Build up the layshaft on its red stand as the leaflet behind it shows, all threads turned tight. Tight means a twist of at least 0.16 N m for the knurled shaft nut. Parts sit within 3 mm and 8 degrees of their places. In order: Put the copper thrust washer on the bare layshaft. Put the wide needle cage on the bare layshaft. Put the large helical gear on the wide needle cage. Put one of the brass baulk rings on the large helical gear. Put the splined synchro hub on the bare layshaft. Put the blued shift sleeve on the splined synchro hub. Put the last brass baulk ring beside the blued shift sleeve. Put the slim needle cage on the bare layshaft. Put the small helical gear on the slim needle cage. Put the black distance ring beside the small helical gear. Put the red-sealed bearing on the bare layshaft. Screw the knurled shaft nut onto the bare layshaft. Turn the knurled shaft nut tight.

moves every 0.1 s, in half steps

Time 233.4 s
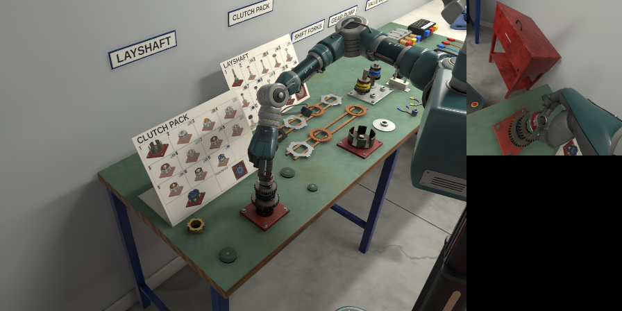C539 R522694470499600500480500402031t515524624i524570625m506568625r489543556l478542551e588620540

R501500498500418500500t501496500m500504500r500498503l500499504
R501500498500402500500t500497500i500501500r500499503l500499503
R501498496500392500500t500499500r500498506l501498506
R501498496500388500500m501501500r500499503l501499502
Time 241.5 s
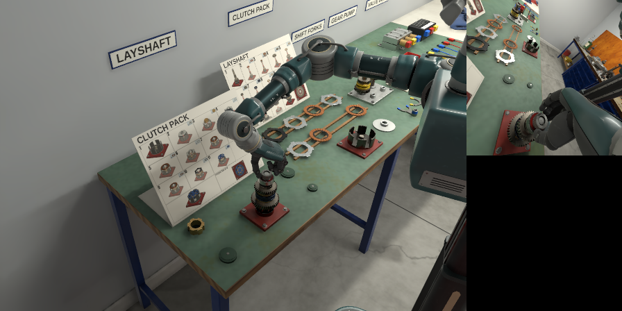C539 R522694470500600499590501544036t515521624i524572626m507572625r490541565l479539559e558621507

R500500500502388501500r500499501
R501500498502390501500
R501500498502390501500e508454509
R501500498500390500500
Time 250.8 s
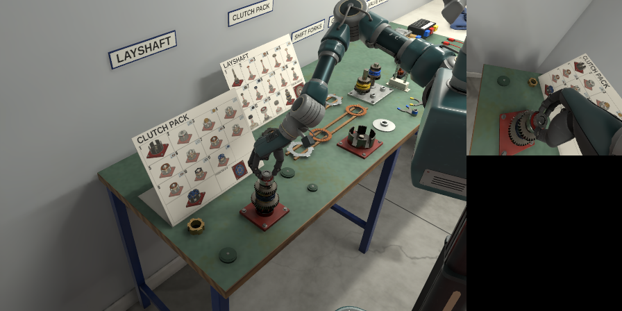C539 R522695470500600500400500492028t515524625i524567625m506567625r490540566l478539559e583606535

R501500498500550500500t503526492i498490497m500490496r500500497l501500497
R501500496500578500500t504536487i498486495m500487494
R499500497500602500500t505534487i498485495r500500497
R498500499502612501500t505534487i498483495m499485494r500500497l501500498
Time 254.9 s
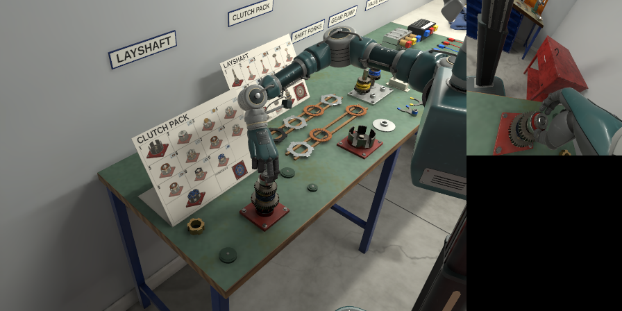C539 R522695470500600500539500408036t514521625i523572625m506572626r490541560l478540555e576625531

R501498496502390501500r501498503l500500503
R503500499502388501500r501498504l500500502
R502500501502388501500
R502500501502390501500r500500502
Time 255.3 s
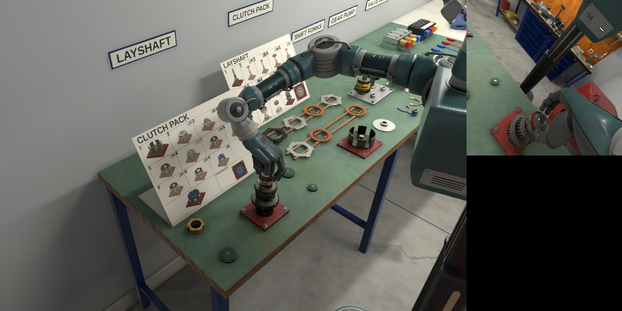C539 R522695470500600499594500465036t515521625i523572625m506572626r491539564l478539558e563625516

R500500500502390501500r499501502l501500501
R500500500504388501500
R500498500504388501500e479470462
R500500500502388501500
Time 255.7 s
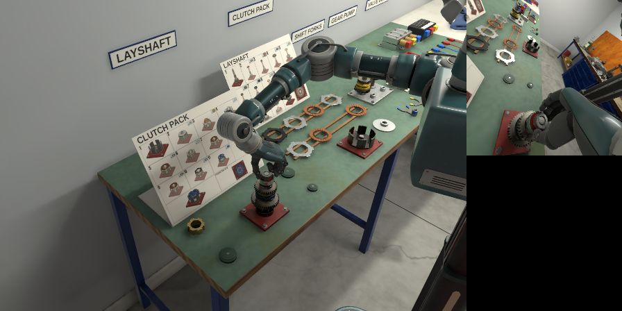C539 R522695470500600500590500544036t515521625i523572625m506572626r490540566l479539559e558621506

R500500500501390503500
R501500498499390502500
R501498498500390500500
R501498498502390501500
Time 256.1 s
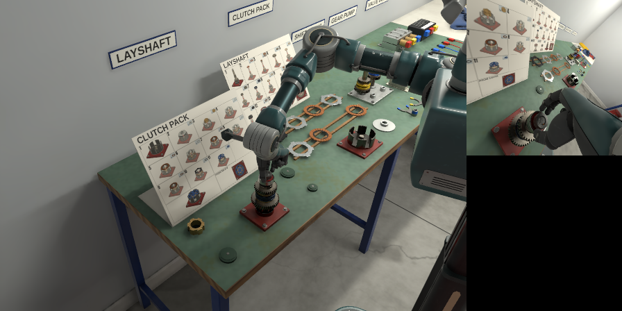C539 R521695470500600499529501596036t515521625i523572625m506572626r490540566l479539559e558614506

R501498498502390501500e518452523
R501500498500390500500
R501500498500390500500e538486559
R501498498500392500500
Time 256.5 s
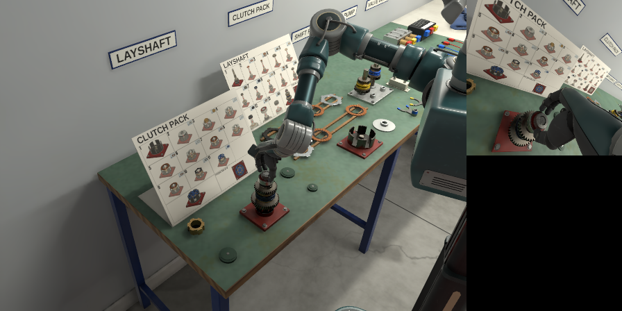C539 R521695470500600500450500587036t515521625i523572625m506572626r490540566l479539559e563606514

R499498497499392502500
R499498496499390502500
R502500494500390500500
R501500496500390500500e571496567
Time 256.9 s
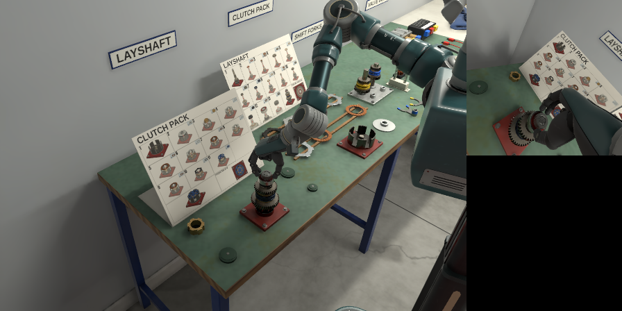C539 R522695470500600501403500524036t515521625i523572625m506572626r490540566l479539559e575602527

R499498497497418501500
R497498501497462501500
hold
R499500496
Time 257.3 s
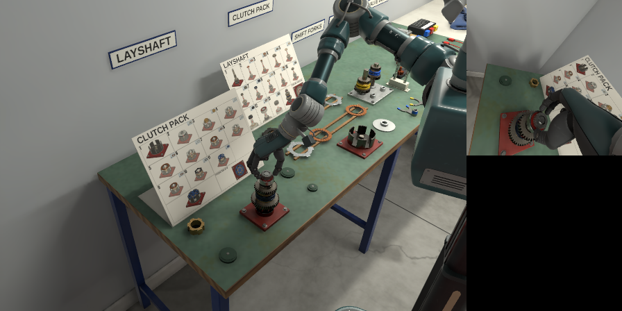C539 R522695470500600500401500486036t515521625i523572625m506572626r490540566l479539559e582601533

hold
hold
hold
R501500498
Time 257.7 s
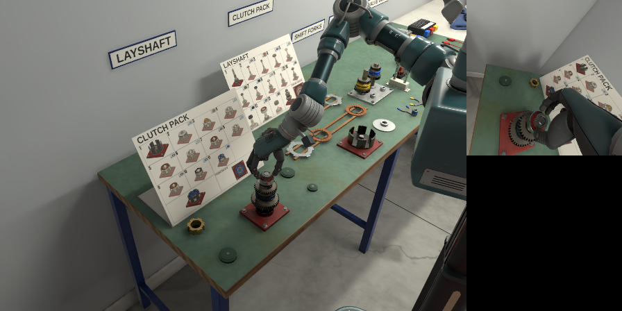C539 R522695470500600500401500487036t515521625i523572625m506572626r490540566l479539559e582601533

R501500498
R501500498
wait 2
Rt500504500i500497500m501496500e504512506
R501500498500502500500t500510500i500491500m501491500
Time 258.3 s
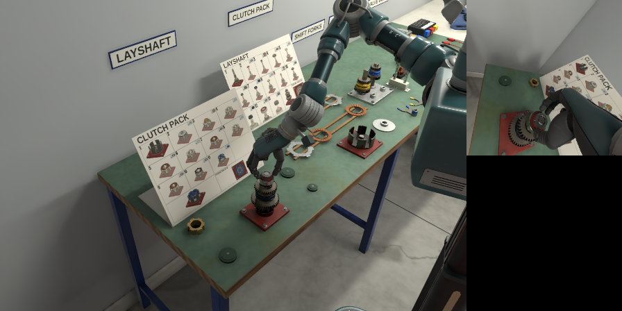C539 R521695470500600500401500487035t515522625i523572625m506572626r490540566l479539559e583602534

R501500498500506500500t500504499i500499500m500498499e504522508
R501498496502514501500t501513497i500495499m499495498r500500498l500500499e500524506
R501500496502530501500t502525491i499491496m499492495r500500497l500500497
R499498497500550500500t504532487i498485495m500487494
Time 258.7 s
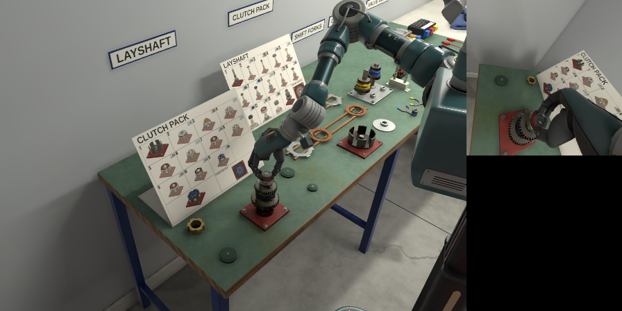C539 R522695470500600500400500499025t514527624i524567625m506566624r490540564l479540558e582607535

R497498497500576500500t504531488m500489495r500500497
R497498497500596500500t505531488i498484496m500487496r500500497l501501498
R496498499502604501500l501501498
R498498499502606501500t506532488r500500497l501501498e438522431
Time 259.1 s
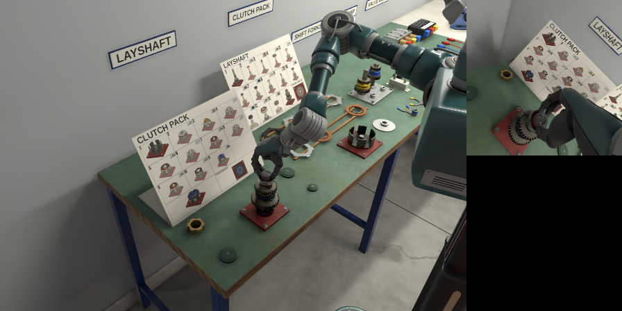C539 R522695470500600499419501558023t513527624i524566625m506565624r490540561l479540555e572613526

R498498499502608501500t507533487i497486495l500500498
R498498499502608501500r500501497l500500498e453524438
R500498500502608501500
R500500500503608499500r500501498l500501498
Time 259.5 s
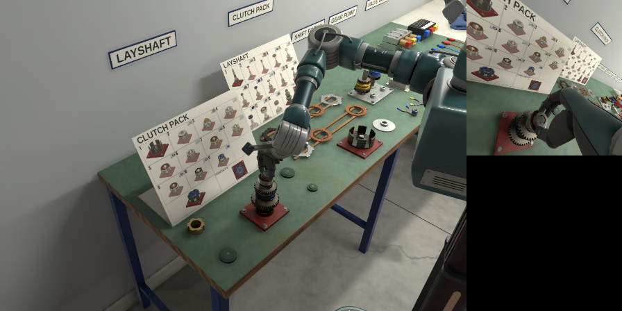C539 R522695470500600500483500598023t513527624i524566625m506565624r490541558l479541553e562619514

R499498502501608498500
R499498502500608500500
R501498503502608501500t508533487r500501499
R501498503502608501500
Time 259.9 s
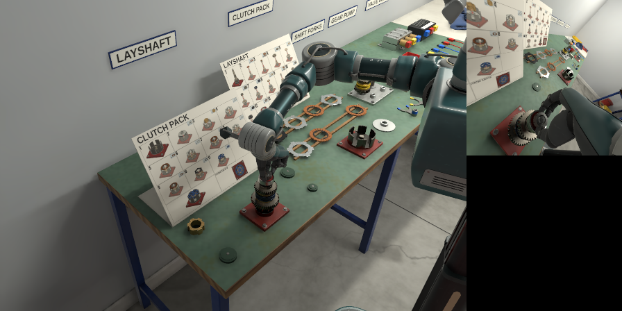C539 R522695470500600499557501582023t513527624i524566625m506565624r490541557l478541552e559627508

R501498503502608501500e489444484
R501498503500608500500r500502499e490428492
R501496503502608501500
R503496505500608500500
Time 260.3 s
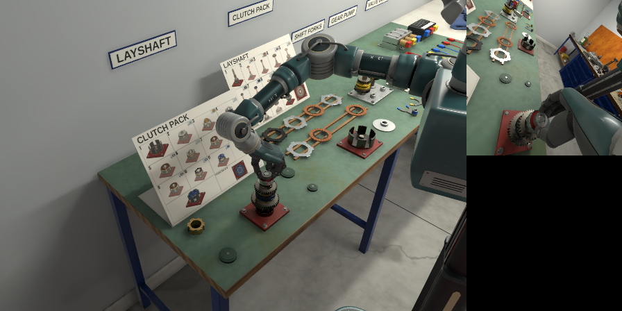C539 R522695469500600500598500519023t515527624i524566625m506564624r490543556l478542551e558621507

R503498505500608500500
R505498504500608500500
R505496504500608500500
R506498502500608500500
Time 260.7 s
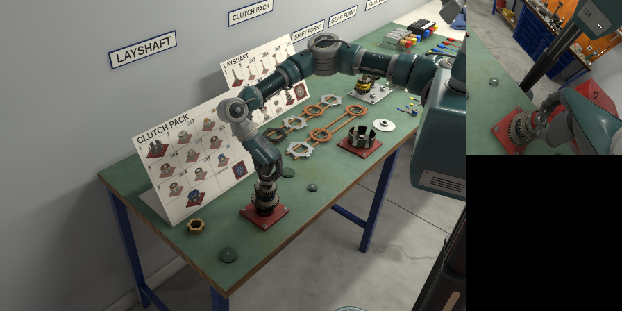C539 R521696470499600500583501445023t514527624i524566625m506565625r490543556l478542551e566624519

R506498502498608499500
R506496502498606499500
R506496500501596498500
R504496499501584498500
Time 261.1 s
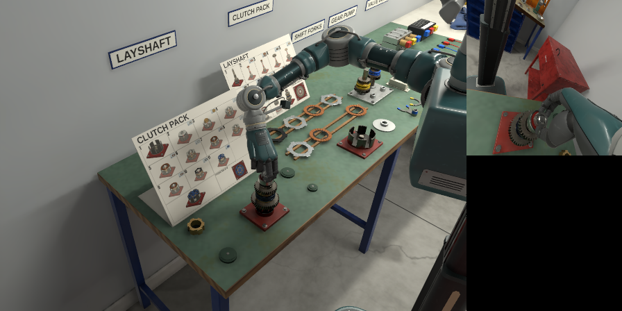C539 R521696470500600501524501403023t513528624i524567625m506566625r490543556l478542551e579623533

R505496497498570499500
R505496497499558502500t510532487m499486493
R503496497500548500500
R501496496500542500500
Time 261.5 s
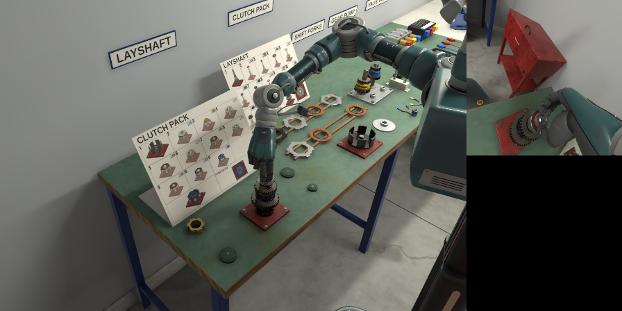C539 R522696470500600500481500402023t511528624i524566625m506567625r490543556l478542551e586619539

R501498496500536500500
R501498498500528500500t513531487m500484493
R501498496500516500500
hold
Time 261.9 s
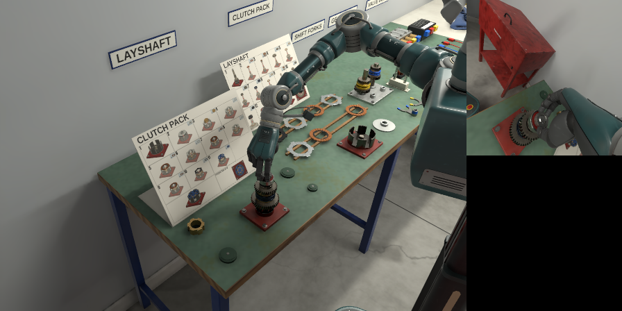C539 R522696470500600500463500407023t511529623i524566625m505567624r490543556l478542551e588615540

R501498496
hold
R501498496500504500500t514531487i497484495
R501498496500512500500
R501498496500520500500
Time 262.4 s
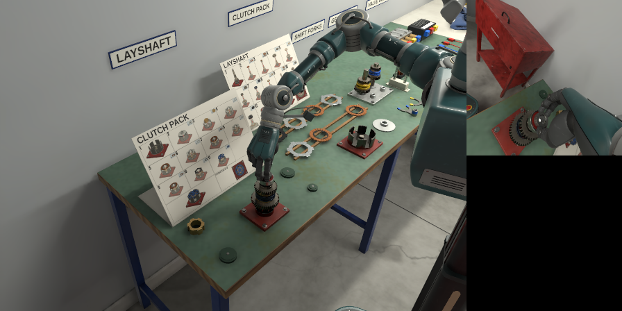C539 R522696470500600500460500408023t512528624i524566625m506566624r490543556l478542551e588615540

R501498496500524500500e506480502
R501498496500524500500t515531487
R501498496500516500500
hold
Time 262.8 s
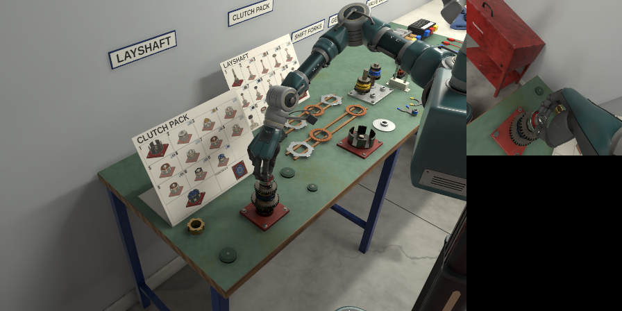C539 R522696470500600499448500415023t517528624i524566625m506566624r490543556l478542551e588611539

hold
Rt498527489
Rt495513495i498490496m500488495
Rt496492504i500499500m500498499
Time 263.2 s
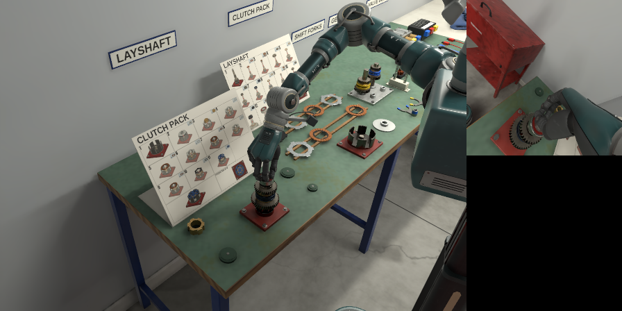C539 R522696469500600499447500415000t532550616i523560623m505562623r490543556l478542551e588610539

Rt498484506i501505501m500504501
Rt498483506i501505501m500505501
R500498506i501505501m500504501
R499502504502500501500t497487504i500503500m500503500
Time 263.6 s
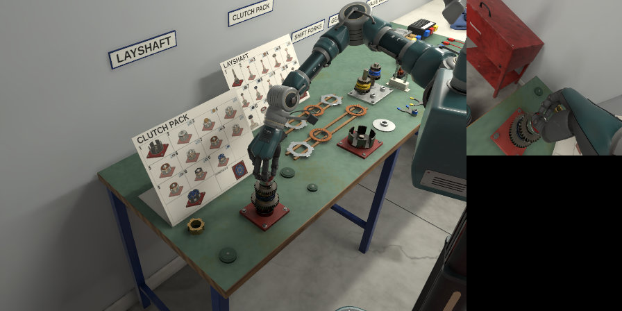C539 R522695470500600499447499416014t532538620i524566625m505568624r490543556l478542551e588610539

Rt495486503i500506500m500506500r500499501l500499501
Rt490479503i499513500m501513500r500499502l500499504
R501500496t487471502i499520500m501517501r500498506l500499503
Rt488482501i500514500m501512501r500499504l501499506
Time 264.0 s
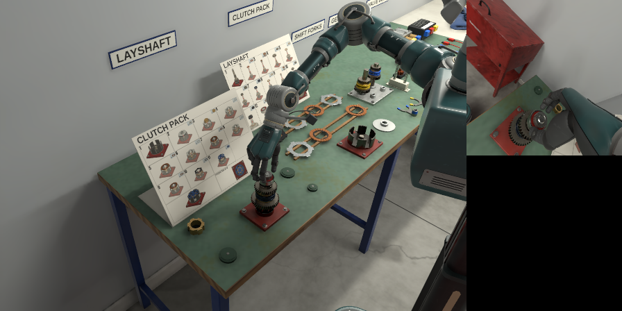C539 R521695470500600500446500416050t523515624i523580625m506580625r490542558l478540554e588610539

Rt493493500i500506500m500505500r500499507l501499504
Ri500499500r500499505l501499504
Ri500499500l500500502
Rt499501500l500500501
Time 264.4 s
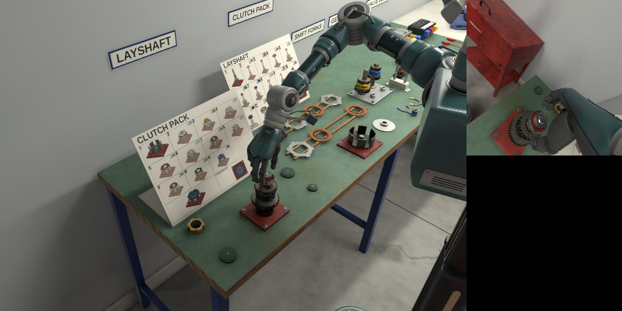C539 R522695470500600500447500415062t516508624i523585625m506585625r491540565l479539559e588610539

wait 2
R501496496
R501484496
R503466497
R503440499500492500500
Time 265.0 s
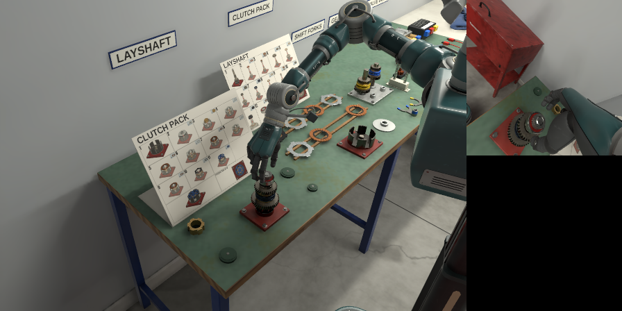C539 R522692470500600500447500415062t515508624i523585625m506585625r490540565l479539559e589608539

R506418500502482501500
R515410505500472500500
R529412509500464500500
R544422519500462500500
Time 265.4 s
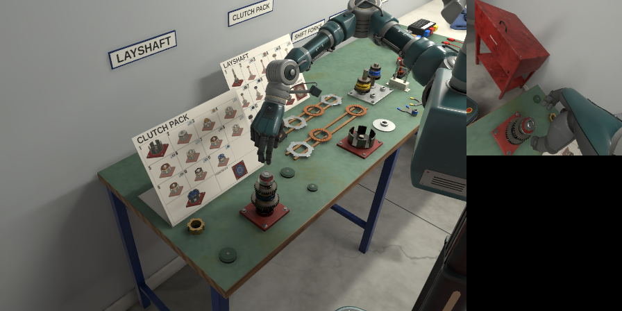C539 R525674472499600500463500407062t515508624i523586625m506585625r490540565l479539559e595605542

R556436522500462500500
R552458521501468498500
R537478514501476498500
R520492504
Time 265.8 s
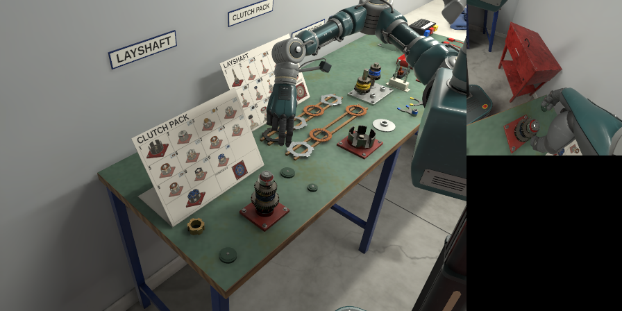C539 R535664476499600500486500401062t515508624i523586625m506585625r490540565l479539559e602605545

hold
hold
R501500496500500500500
hold
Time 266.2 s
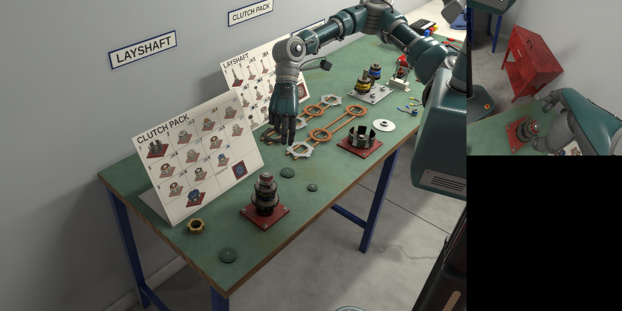C539 R535664477500600500487500401062t515508624i523586625m506585625r490540565l479539559e602605546

hold
hold
hold
hold
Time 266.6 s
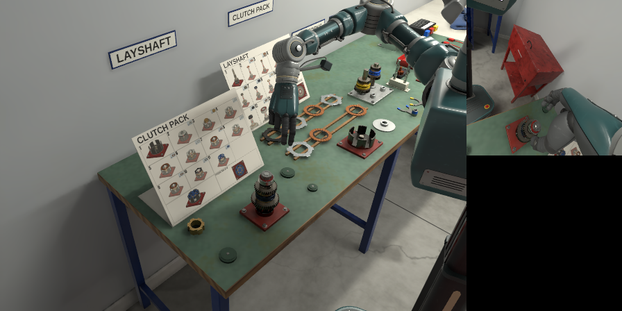C539 R535664477500600500487500401062t515508624i523586625m506585625r490540565l479539559e602605546

hold
hold
hold
hold
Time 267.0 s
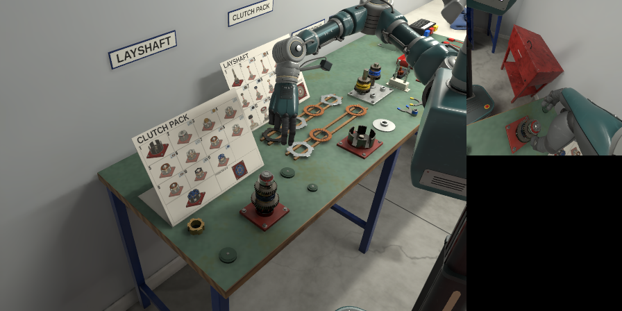C539 R535664477500600500487500401062t515508624i523586625m506585625r490540565l479539559e602605546

done
